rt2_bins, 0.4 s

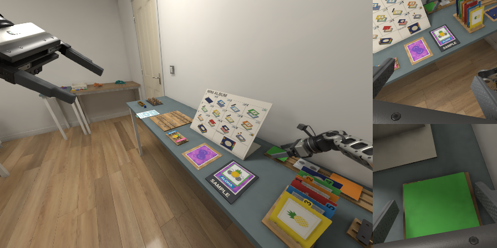R 571 -543 830, 60 36 -71, 51 -86 -1, 110. L 440 178 1204, 13 -78 -61, -95 8 -31, 110. Base. Camera 131 -11 1246, 88 -10 -46, -12 -99 0

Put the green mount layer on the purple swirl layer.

0 128 128 128 128 128 128 37 128 128 128 128 128 128 0 128 128 128
